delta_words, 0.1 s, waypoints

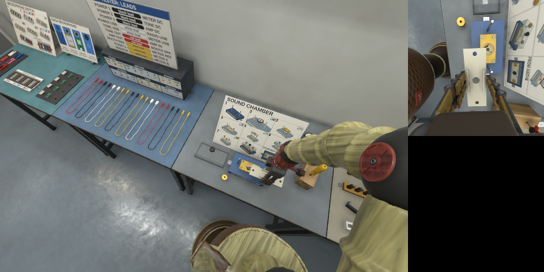R 297 840 242, -1 100 0, 41 0 91, 51. Base. Camera 987, 0 88 48, 100 0 0

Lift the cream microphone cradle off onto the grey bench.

R right 29 down 21 near 31 tipaway 0 close 11 B500501500
